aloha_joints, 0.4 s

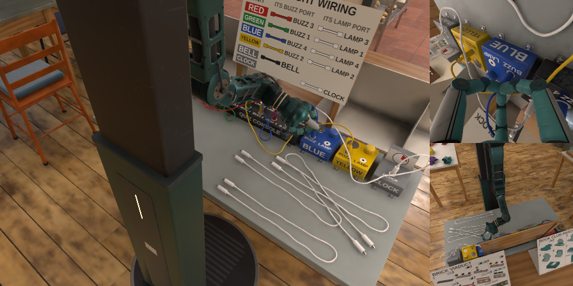R joints 5 -3 72 -76 -76 -29, 403 -206 78, 48 -55 -69, 46 82 -34, 0, tips 0 -10 137, 5 3 134, -9 5 137. Torso joints 808. Base. Camera -417 -411 781, 57 43 -70, 60 -80 1
[0.082, -0.054, 1.252, -1.328, -1.321, -0.511, 0.00, 0.000, -0.010, 0.137, 0.005, 0.003, 0.134, -0.009, 0.005, 0.137, 0.808, 0.000, 0.000, 0.000]

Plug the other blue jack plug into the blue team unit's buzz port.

[0.069, -0.066, 1.288, -1.319, -1.339, -0.530, 0.00, 0.000, -0.013, 0.135, 0.010, 0.006, 0.133, -0.009, 0.006, 0.133, 0.808, 0.000, 0.000, 0.000]
